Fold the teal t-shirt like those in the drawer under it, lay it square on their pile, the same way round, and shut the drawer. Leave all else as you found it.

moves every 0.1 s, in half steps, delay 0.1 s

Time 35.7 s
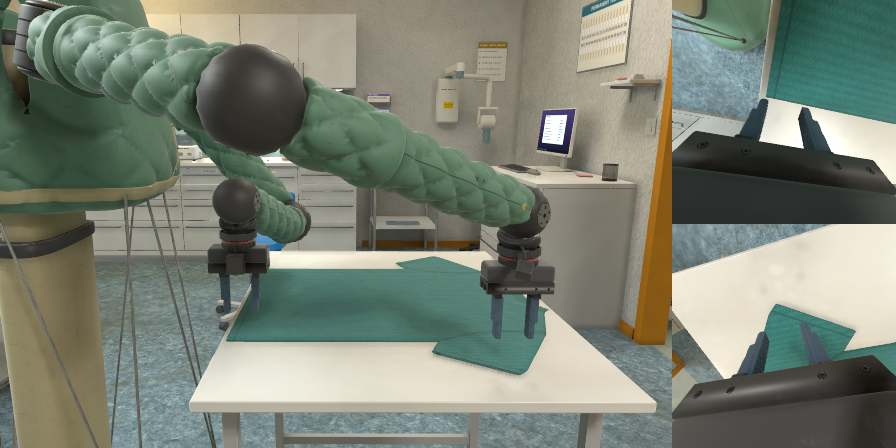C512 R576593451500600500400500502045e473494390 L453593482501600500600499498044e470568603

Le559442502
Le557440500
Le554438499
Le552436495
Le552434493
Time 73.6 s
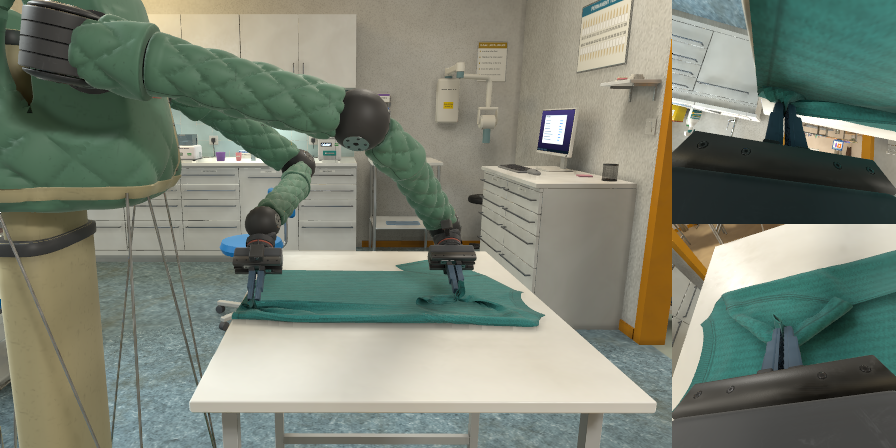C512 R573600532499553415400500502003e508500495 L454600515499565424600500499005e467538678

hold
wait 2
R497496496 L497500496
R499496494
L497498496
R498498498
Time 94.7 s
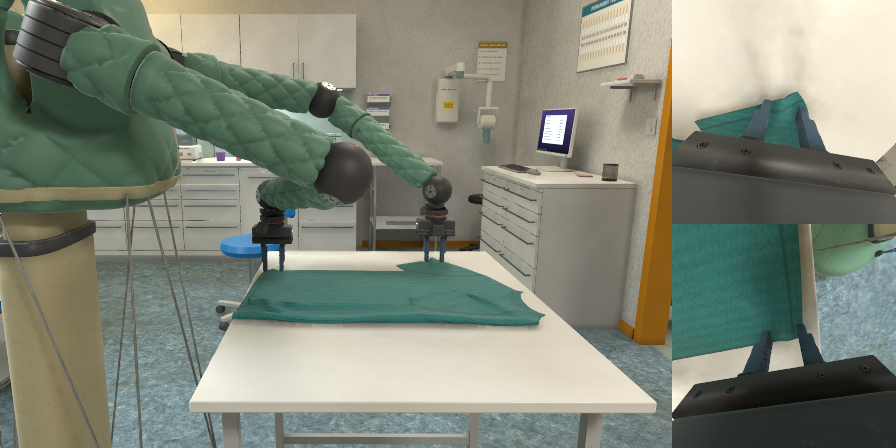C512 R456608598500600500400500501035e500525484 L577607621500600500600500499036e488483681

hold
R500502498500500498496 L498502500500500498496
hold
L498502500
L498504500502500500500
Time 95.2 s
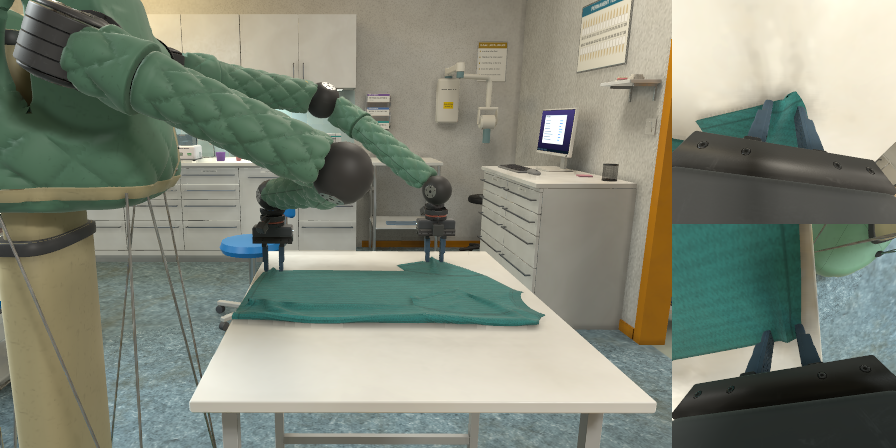C512 R456608598500600499400500501031e500524484 L577607621500600499600500499032e488483681

R500502498502500500496 L498502498502500500496
L500502498
R500502498
R500502498
R500502498500500498496 L496504501500500500495
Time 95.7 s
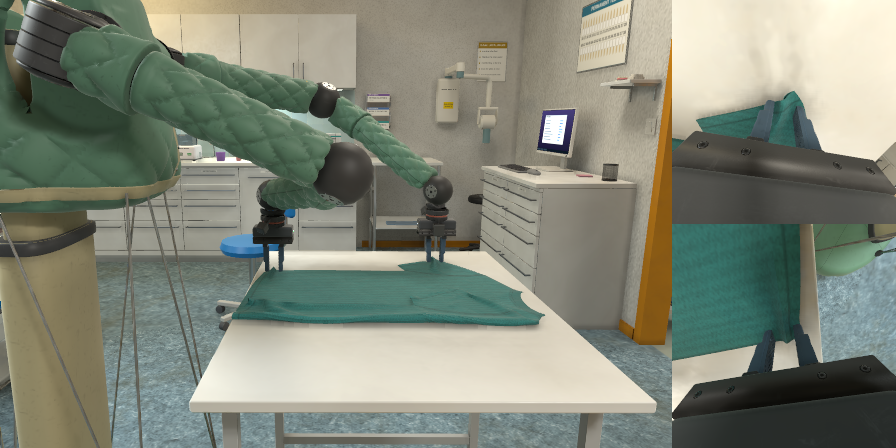C512 R457608598500600500400500501027e500524483 L577607621500600500600500499028e488483681

L498502500
R500502498
hold
R500502498500502500496 L498504500500500498497
L498502500500500498497
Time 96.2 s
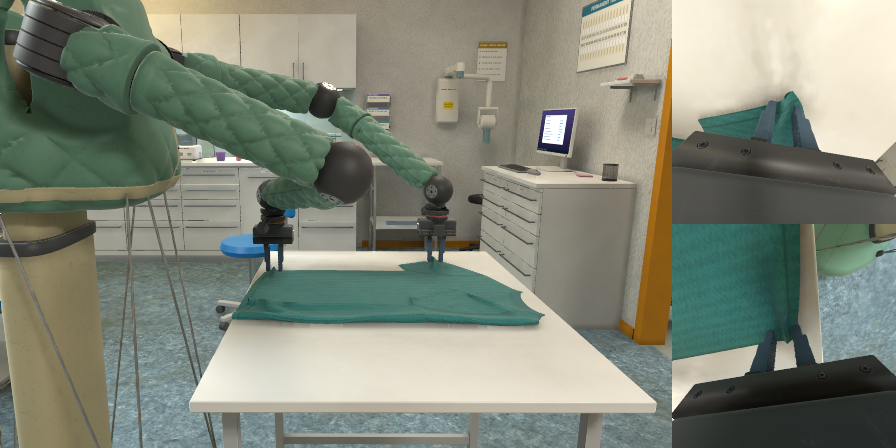C512 R457608598500600500400500502020e500524483 L577607621500600500600500499020e488484681

R500502498
hold
R500504498500500498495 L498504500502500500495
hold
R500502498 L498502500
hold
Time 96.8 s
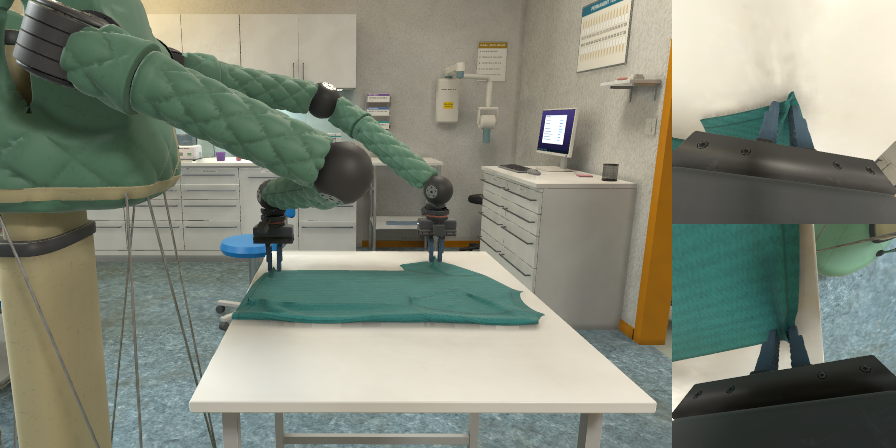C512 R457608598500600499400500502015e500524484 L578607621500600500600500499015e488484681

R500502498502500500496 L498502500500500500496
hold
R500502498 L498504500
L498502500
R500502498500500500497 L498502500500500498497
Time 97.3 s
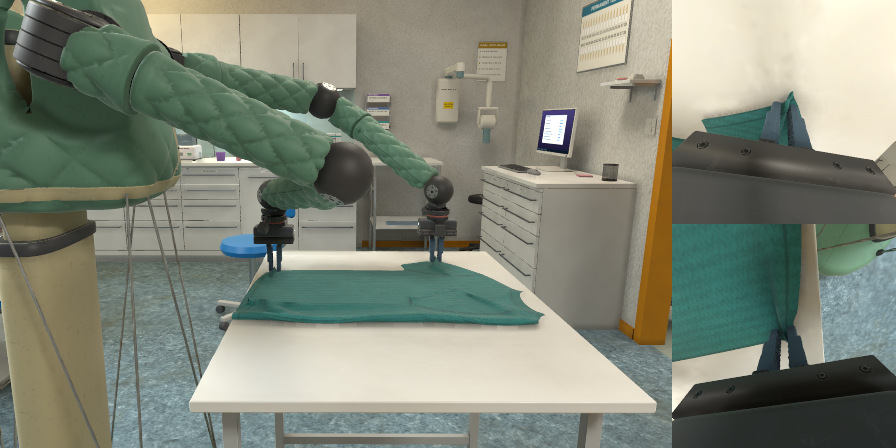C512 R457608598500600500400500502011e500524483 L578607621500600500600500499011e488484681

hold
R502504498500500498500 L498502500
hold
R500502498500500500497 L498502500502500500497
R500502498 L500504500
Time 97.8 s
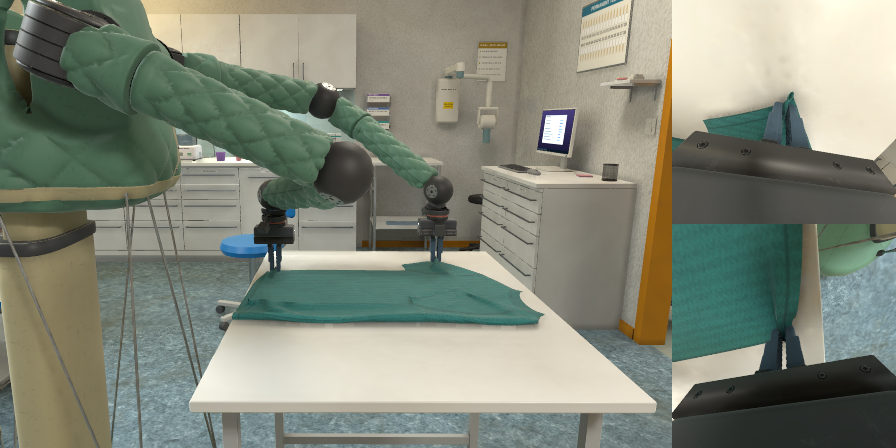C512 R457608598500600500400500501004e500524483 L578607621500600500600500498004e488484681

R500502498500500498503 L500502500500500500503
hold
R500502498 L498502500500500500495
hold
hold
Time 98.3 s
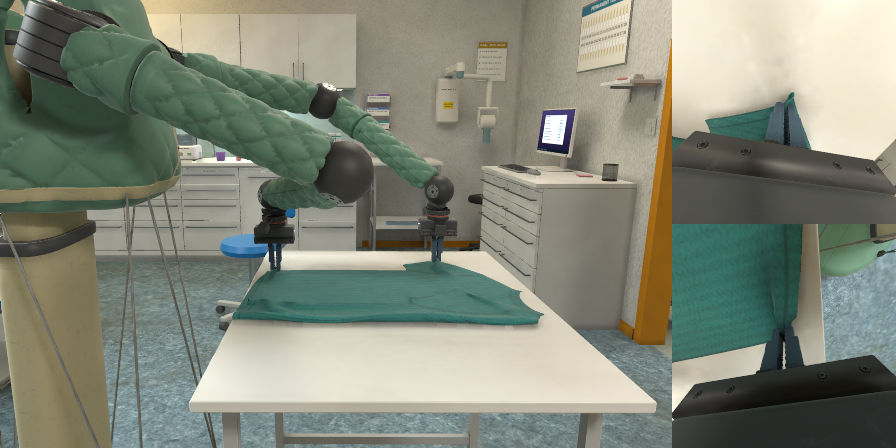C512 R458608598500600499400500501005e500524484 L578607621500600500600500498003e488484680

R500504498
hold
R500502498
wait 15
R500504498
hold
R500502498
hold
L498504500
L498502500
hold
hold
hold
hold
hold
hold
hold
hold
hold
R500504498
hold
R500502498
hold
hold
hold
hold
hold
hold
hold
hold
hold
hold
R500504498
hold
R500502498
hold
hold
hold
hold
R499498496506500499500 L497490494504500499500
R499492494510500501500 L496478488510500499500
R497486490514502500500 L498464482514500498500
R496482488518502498500 L495454476518500500500
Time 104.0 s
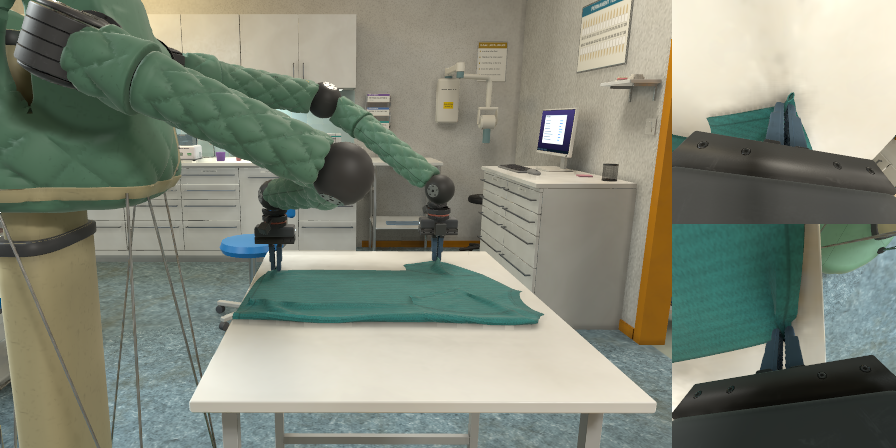C512 R458607597500600504400500501005e500525479 L578605620500600504600500498003e490481679

R496480486520500499500 L494448473520500499500e527472460
R496482488518498500500 L494450473520500499500e527474458
R497482490518500500500 L497452476518500500500e525474458
R497482490518500500500 L495454476518500500500
R498482488520500499500 L495454476520500499500
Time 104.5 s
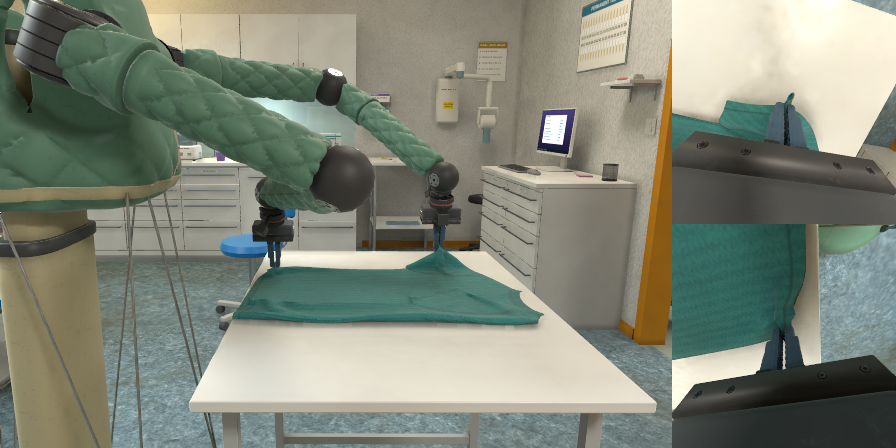C512 R458602594500598522400500502005e498525465 L578592613501598521600499498003e495470671

R498484488520500499500 L494458473520500501500
R496482484522500499500 L495456466522500501500
R496482482524500501500 L495460462522500499500
R497484478524500501500 L495466460524500499500e530504435
R497484476524500499500 L494472458524500499500e528522438
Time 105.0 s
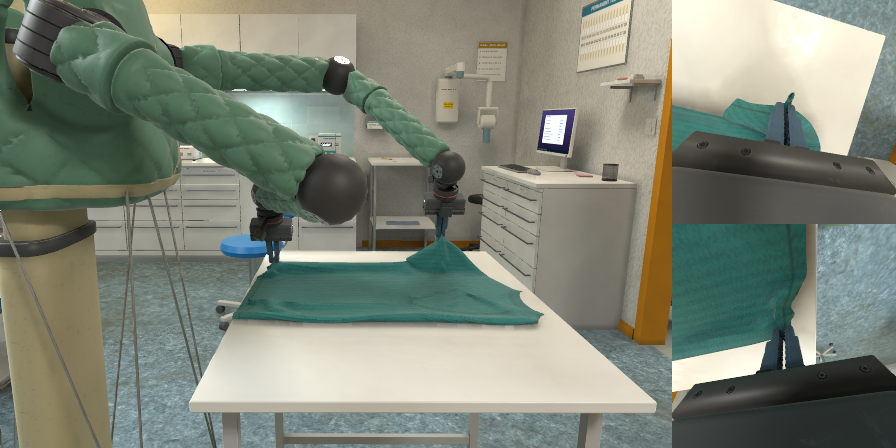C512 R458598590500591541400500502005e493529448 L577582605501592540600499498003e501464659

R497486478524500499500 L494476456524500499500e529524432
R497484478524500499500 L494476456524500501500
R495486476524500499500 L494478454524500501500
R495486476524500499500 L494478454524500499500
R495492476518500500500e472498443 L494484452522500499500
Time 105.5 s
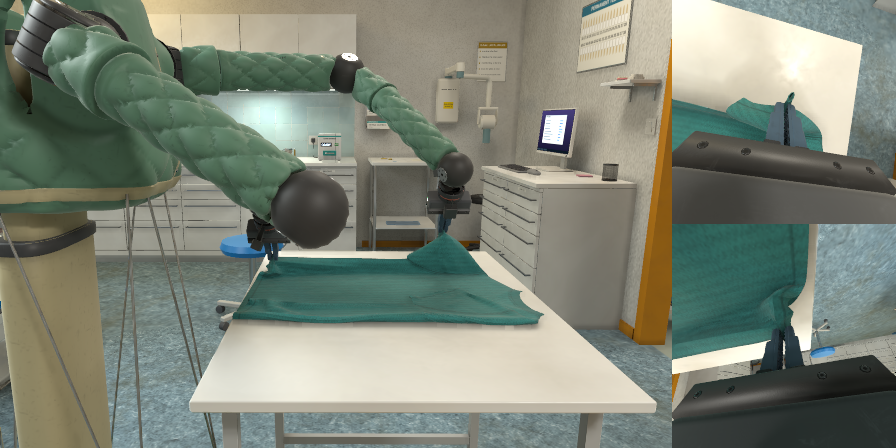C512 R457594584501580560400500502005e483534429 L576576593501580560600500499003e508464643

R497492478512500500500 L495488448518500500500
R497496480508500501500 L495494450514500500500
R498498482508500501500 L496498452512500498500e514522427
R496498482506500499500 L496500452512500498500e514520421
R496498482506500499500 L496498452512500500500
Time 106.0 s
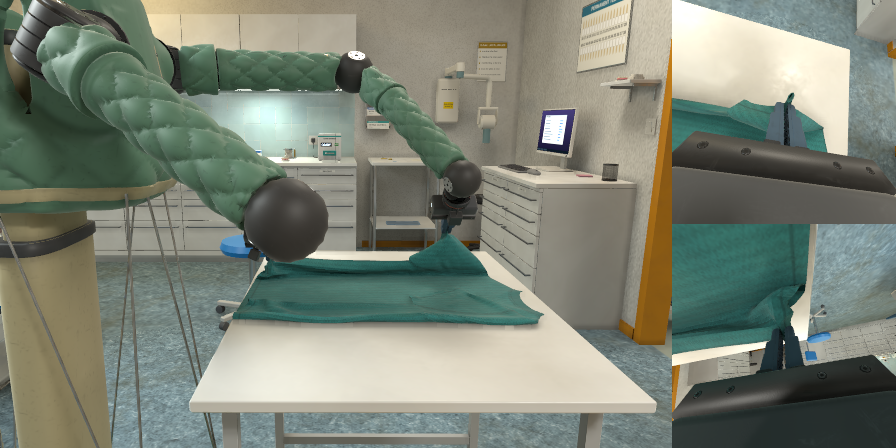C512 R457593578501573568400500502005e477534419 L575575579502570571600499499003e512466624

R496500482506500499500 L493502450512500500500
R498500484506500499500 L496504452510502499500
R496500486 L496508454508502499500
R496504486504500499500 L496512454506500499500
R496504488 L496516454506500499500e501540429
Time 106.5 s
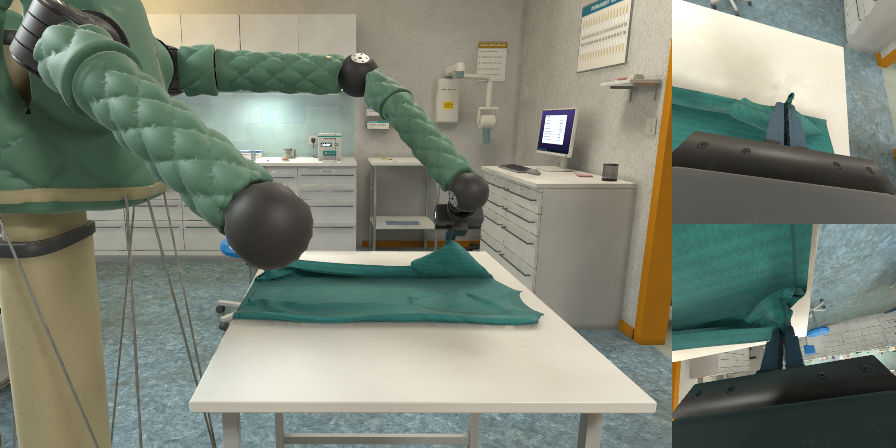C512 R457593574502570572400500502005e472534412 L575576566502563578600500498003e513472609

R497504490502500502500 L496514454506500499500e499538430
R497504490502500502500 L496514454506500499500e497542430
R497506490504500499500 L496518456504500499500e495544432
R497506490 L496520458504502499500
R496508488502500500500 L496524458506502499500
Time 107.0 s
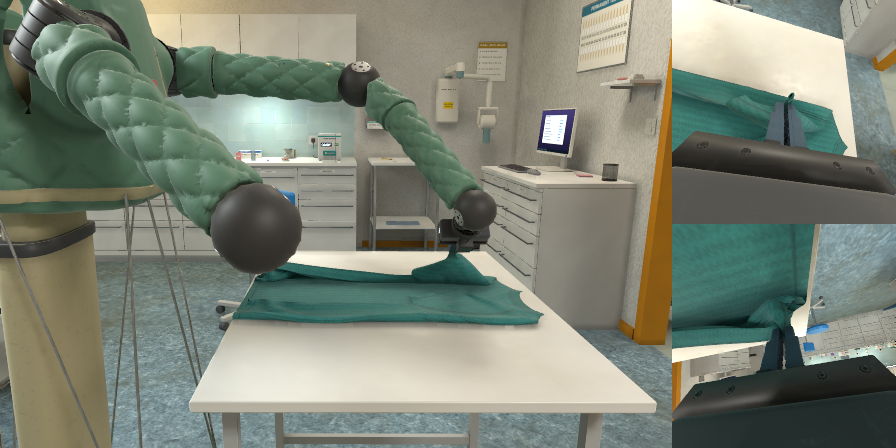C512 R457595570502567574400500502005e469534408 L575582552502559581600499499003e513479593

R497508490504500499500 L495528462
R497508490 L495530466504500499500
R497508492502500500500 L496534470
R497510494 L498536470504500499500
R497510492502500500500 L496538472
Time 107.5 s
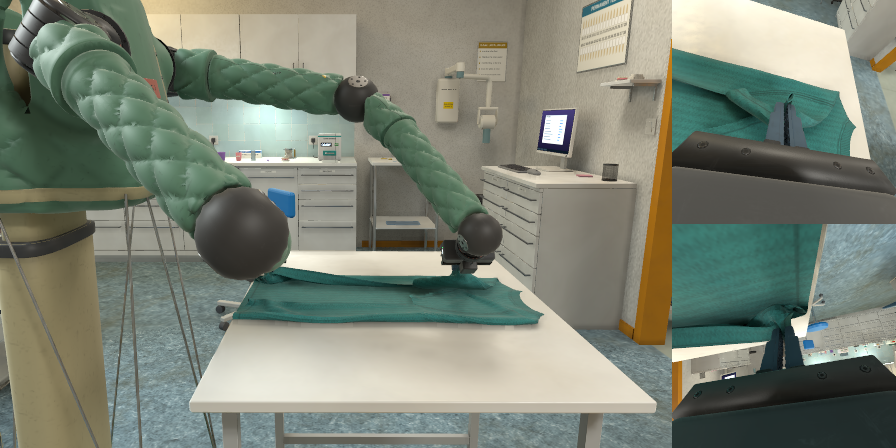C512 R457598567502565576400500502005e465535404 L574591542502555583600500498003e510490580

R497510492 L494536471504502499500
R497508492502500500500 L497528476
R497504496 L496518484502500500500
L497508494
hold
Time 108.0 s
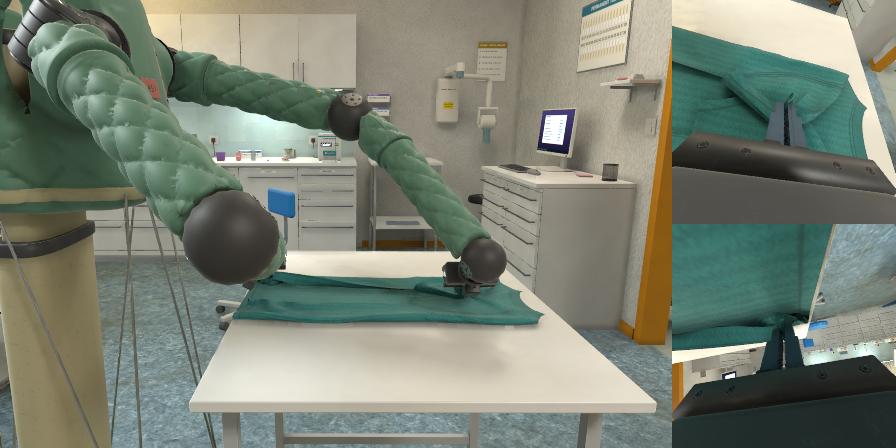C512 R456600565502564577400500502005e463535402 L574599535502552585600500498003e506499571

hold
hold
hold
hold
hold
R497500504
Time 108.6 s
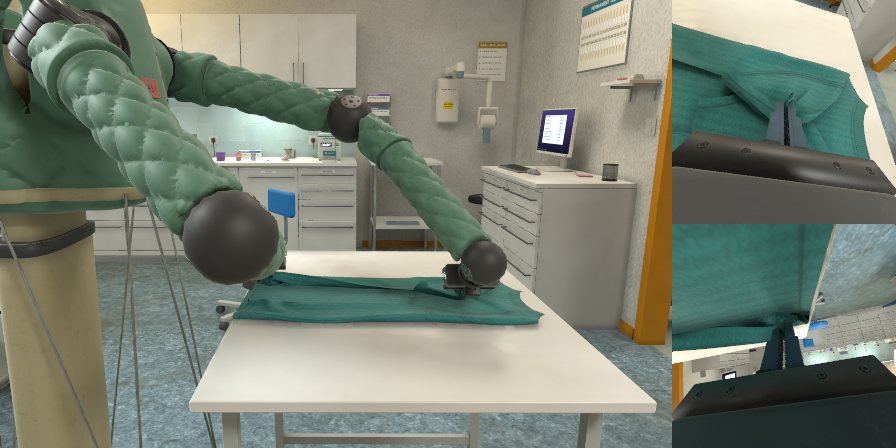C512 R456600565502564577400500502005e463535402 L574599535502553585600500498003e506499571

hold
R496498503
hold
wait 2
R498498502500500500526 L496496503500500500529
Le491514475
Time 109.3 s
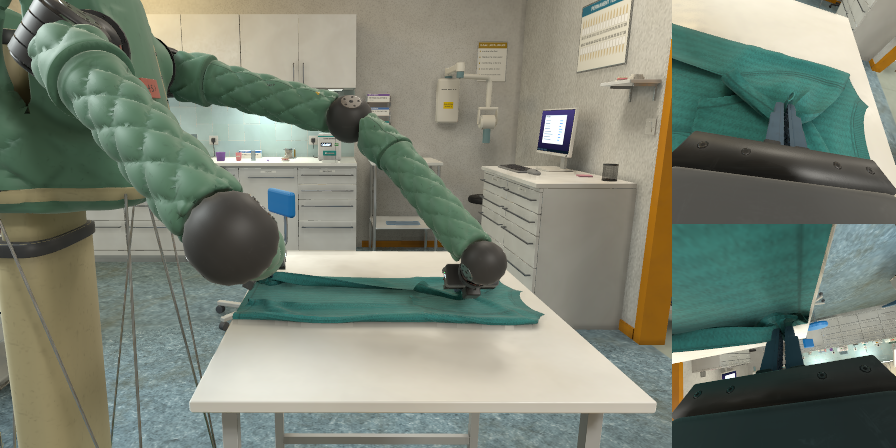C512 R456600565502564577400500502005e463536402 L574599536502552585600500498008e506499571

hold
hold
hold
R496494501496498501500 L499492504494500501500
R496488501492498501500 L499484508488500500500
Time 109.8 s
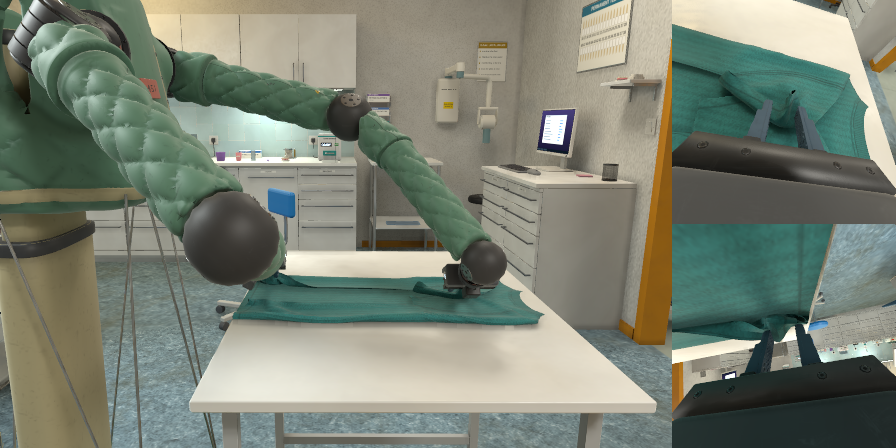C512 R456600565501565576400500502031e464535403 L574599536501554584600500498032e507497572

R498480498484500500500 L498472514480500501500
R497474496478500499500 L496462519472500502497
R496472499474500501500e557450531 L497462523466500501497
R494478503472500502495e562452544 L498472527466500501496
R493482505470498500500 L498482531466498501500
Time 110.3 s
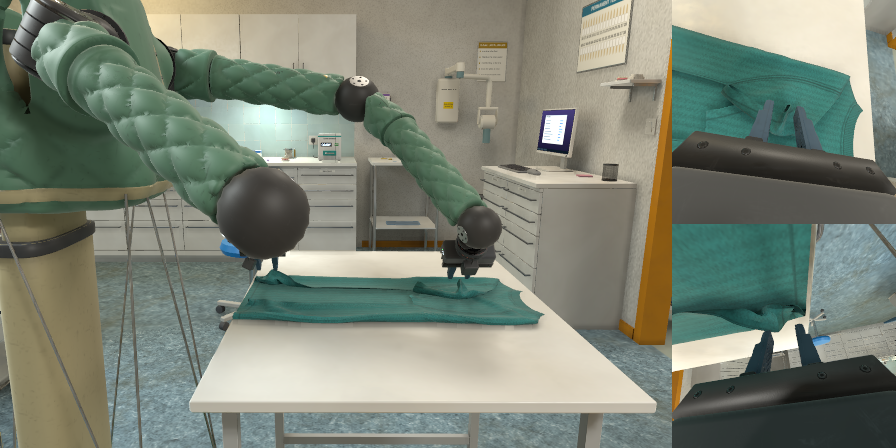C512 R456594564501579562400500502031e476526410 L574591540502573568600500498028e512484594

R493486509470498500492 L498488533466498503500
R493488511470500500500 L498490533466500503500e499492585
R491490511468500500488 L496494531466500501484e497496581
R489498512468500500500 L496502531464500501500
R490510515468500500496 L498512529464500501496
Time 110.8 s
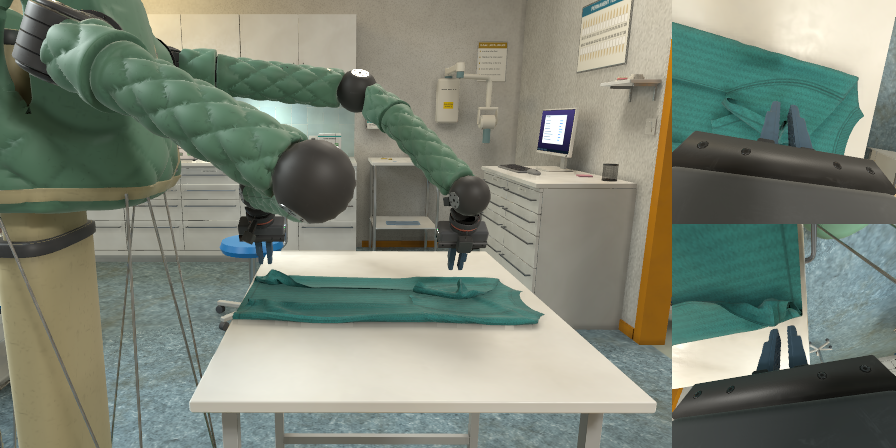C512 R454592567501593537400500502011e491520430 L574590549501591541600500498012e512480621

R492518515474500501500 L497518523472500500500
R495514511480500501500 L498516514478500501500
R497508504486500500500 L497510506486500502500
hold
hold
